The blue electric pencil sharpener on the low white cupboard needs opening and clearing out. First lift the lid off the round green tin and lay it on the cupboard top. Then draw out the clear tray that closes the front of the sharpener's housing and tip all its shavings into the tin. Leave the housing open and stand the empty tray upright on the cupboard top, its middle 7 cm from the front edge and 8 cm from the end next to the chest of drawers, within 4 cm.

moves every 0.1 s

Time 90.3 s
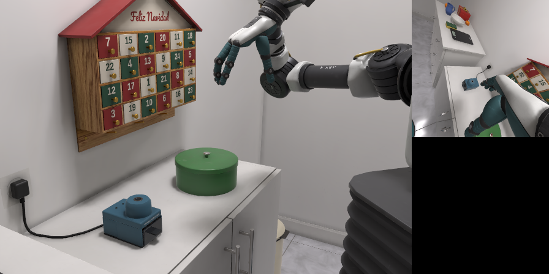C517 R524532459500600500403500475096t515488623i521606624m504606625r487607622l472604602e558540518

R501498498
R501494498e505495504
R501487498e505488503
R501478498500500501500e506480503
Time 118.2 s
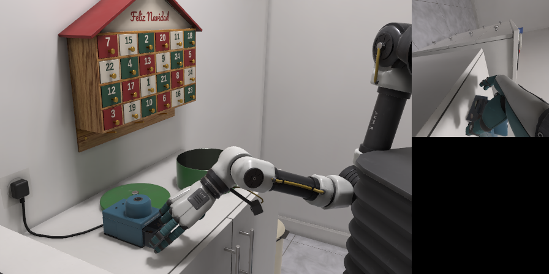C517 R480619438445577533449500414089t515495624i524600625m506598625r490540566l478539560e594596450

R481501511t500503500i500498500m500499500
R481501510t500505501i500497501m500498500r500500499l501500499
R488500506t500501500i500497500r500500501l501500500
Rt500505500m500499500r500500499l500500499
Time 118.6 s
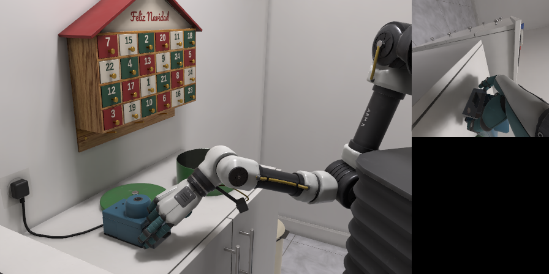C517 R473620443445577533449500414080t515500625i524595626m506595625r490540565l479539559e588595454

Rt500499500m500499500r500500501l500500501
hold
hold
R501499500t500511500i500489500m500490500
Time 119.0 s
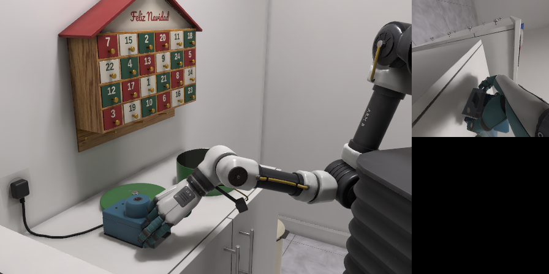C517 R473620443445577533449500414080t515500625i524594625m506595625r490540566l479539560e588595454

Ri500487500m500488500
Rt500510500m500489500
Rt501501500i500500501m500500499r500500499l500500499
Rt501509500i500498500m500499499r500500497l500500497
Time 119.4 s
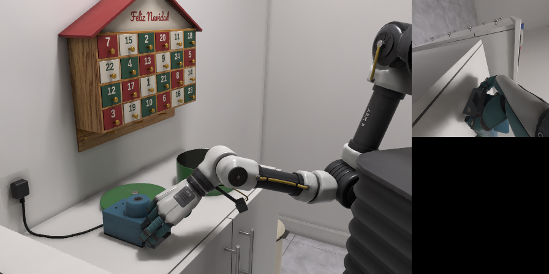C517 R473620443445577533449500414066t515505625i524586626m506586625r490540566l478539560e588595454

Rt501515500i499495500m500496499l501500497
R503498499i499493500r500500497
R506498497501501500500t500516499i499490500m500491500r500500497l501501497
R511499494t500515499
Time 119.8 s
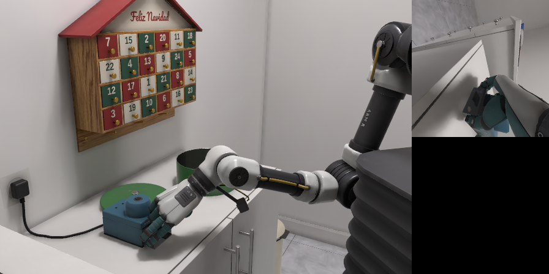C517 R474620443445577533449500414064t515508625i523587626m506587625r490540562l479539556e588595454

R516498490r500500497
R520498488r500501497l500500498
R520498489
R517497490m500493499r500501497l500501498
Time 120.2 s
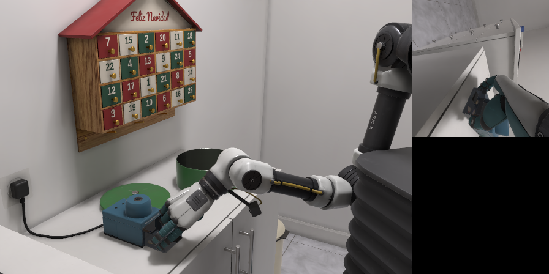C517 R481620438445576534448500414063t515508625i524586626m506586626r490541559l479540554e595596449

R513495492
R508494495
Rr500501499l500501498
hold
